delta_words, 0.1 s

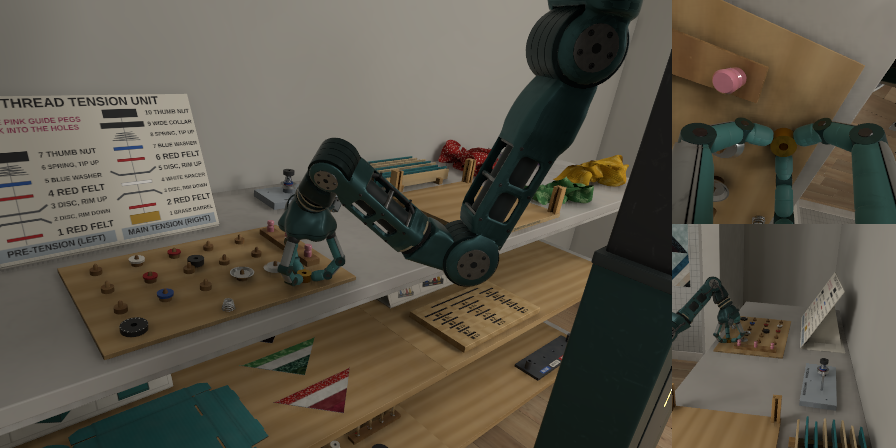R -20 422 768, 0 100 0, 49 0 -87, 24, tips 0 -21 137, 17 10 137, -16 9 137. Base. Camera 431, 3 37 93, 100 -9 0

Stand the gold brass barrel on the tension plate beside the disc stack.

R right 0 close 17t500504497i494497497m503498496 B500500500
